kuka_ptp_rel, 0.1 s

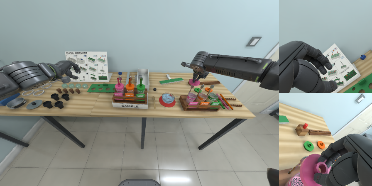R joints 114 46 -122 85 63 -76 93, 634 -359 250, 8 -9 -99, 64 -76 12, 16, tips 13 24 104, 21 52 105, 5 53 105, -8 36 47, -19 35 42. L joints 122 81 -111 124 44 -50 63, 549 322 345, 52 -1 -86, -86 -1 -52, 20, tips 12 -23 105, 20 -56 105, 5 -56 105, -8 -34 56, -18 -33 50. Torso joints 774. Base. Head 0 43. Camera 137 2 600, 73 0 -68, 0 -100 0

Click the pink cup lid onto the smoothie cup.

R: PTP_REL {A1 -0.01, A2 1.89, A3 -1.23, A4 2.83, A5 -1.59, A6 0.30, A7 1.69}
R: GRIP(1.4)
L: PTP_REL {A1 -0.05, A2 -0.02, A3 -0.04, A4 -0.10, A5 -0.01, A6 0.10, A7 -0.01}
L: GRIP(20.8)
